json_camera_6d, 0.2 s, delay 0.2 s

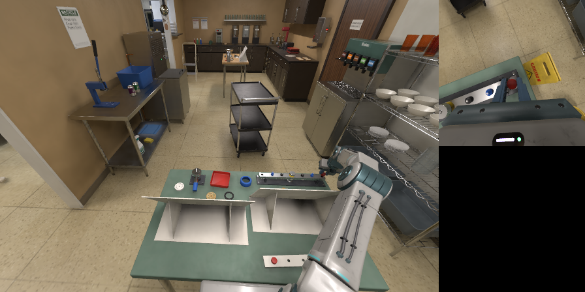R 603 154 971, 13 49 86, 94 21 -26, 21. Base. Camera 795, 0 -80 -61
{"arm": {"position": [0.603, 0.154, 0.971], "rotation": [0.306, -0.847, 0.434, 0.944, 0.210, -0.256], "gripper": 0.021}, "base": [0.000, 0.000, 0.000]}

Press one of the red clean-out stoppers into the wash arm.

{"arm": {"position": [0.603, 0.168, 0.982], "rotation": [0.307, -0.846, 0.435, 0.944, 0.211, -0.255], "gripper": 0.000}, "base": [0.000, 0.000, 0.000]}
